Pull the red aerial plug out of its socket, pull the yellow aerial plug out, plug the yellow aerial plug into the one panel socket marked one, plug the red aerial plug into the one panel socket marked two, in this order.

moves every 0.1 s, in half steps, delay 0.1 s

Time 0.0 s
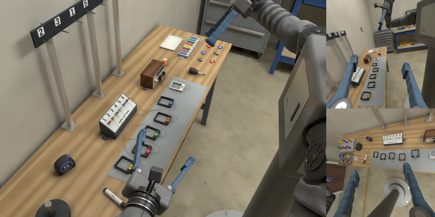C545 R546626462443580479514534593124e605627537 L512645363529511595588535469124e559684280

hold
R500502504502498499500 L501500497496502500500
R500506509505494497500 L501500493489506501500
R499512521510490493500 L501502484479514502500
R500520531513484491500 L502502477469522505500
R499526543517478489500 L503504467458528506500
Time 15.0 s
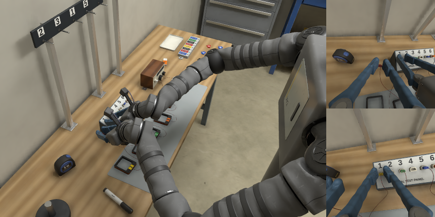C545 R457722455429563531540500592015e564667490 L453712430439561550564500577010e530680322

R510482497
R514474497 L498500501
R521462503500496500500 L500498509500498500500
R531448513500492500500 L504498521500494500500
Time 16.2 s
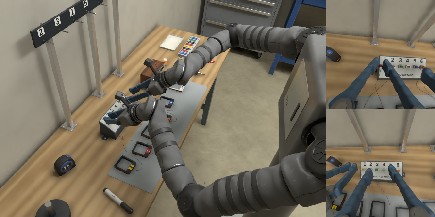C545 R481700476423563513517500599055e593650527 L459712452430561538547500588010e536684353

R559476567500482500500 L518532554
R541484549499488498500 L510532533
R523490528499492498500 L502528517
R512496514 L497522508
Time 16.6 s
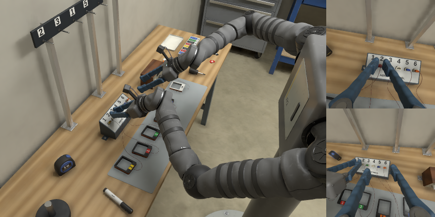C545 R490696486423563506507500600055e606643534 L462717460427561531540500592010e539684362

L496514505
L496510502
hold
hold
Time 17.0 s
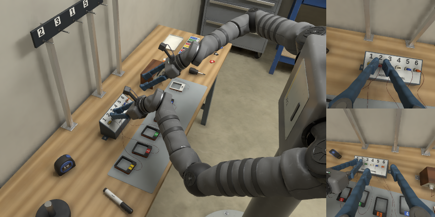C545 R491696488423563505506500600055e607643535 L461719461427561532540500592010e539683363

hold
hold
L498502501
L496504502
L495506503
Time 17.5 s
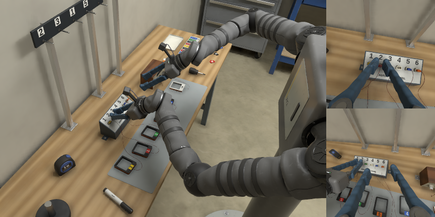C545 R491696488423563505506500600055e607643535 L461720461427561532540500592010e539683363

L495508503
L493510504
L493512504
L491514505
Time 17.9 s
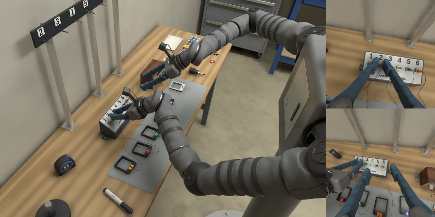C545 R491696487423563505506500600055e607643535 L460720461428561531540500592010e539683364

L490516503
hold
hold
L493510504
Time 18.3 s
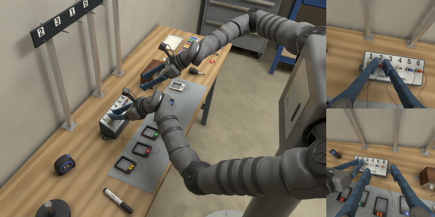C545 R491696487423563505506500600055e607643535 L460721462428561532540500592010e539683364

hold
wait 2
L498504501
L500500500501500502510
L500500500501500502505
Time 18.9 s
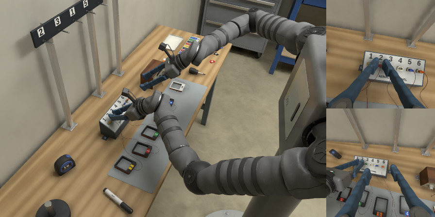C545 R491696488423563505506500600055e607643535 L460722462428561532540500592010e539683364

hold
hold
L500498500
L502494499
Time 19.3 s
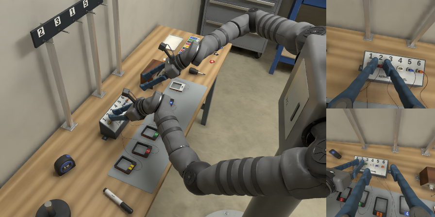C545 R491696488423563505506500600055e607643535 L460722462427561532540500592016e539683364

L505490497
L509484495
L512476494
L515462490500502500500
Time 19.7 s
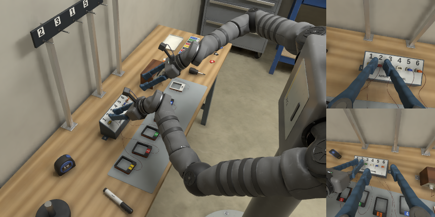C545 R491696488423563505506500600055e607643535 L461719461427561532540500592016e539683363

L520450486502506499500
L526432471500510500500
L530418453500514500540
L534410440500516500500
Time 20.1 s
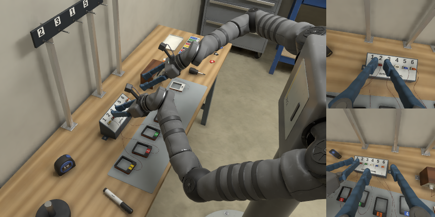C545 R491696488423563505506500600055e607643535 L465710457429561535544500590016e538685357

L535412428499518498500
L533424427499516498500
L527436430499514498500
L521454444500510500500
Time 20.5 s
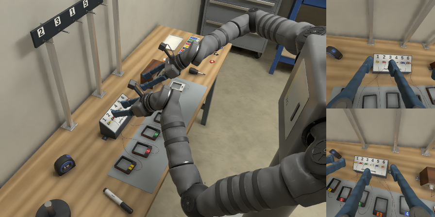C545 R491696488423563505506500600055e607643535 L470697446432561542552500585056e536687344

L514466457500508500500
Le503504479
L503490487
hold
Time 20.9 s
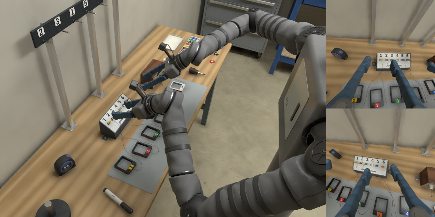C545 R491696488423563505506500600055e607643535 L472693441434561544555499583056e536687339

hold
hold
hold
hold
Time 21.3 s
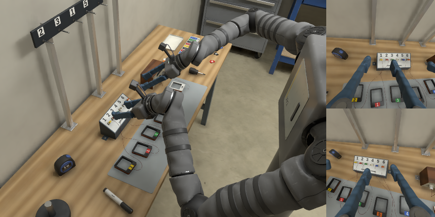C545 R491696488423563505506500600055e607643535 L472692441434561544555500583056e536687339

hold
hold
hold
hold
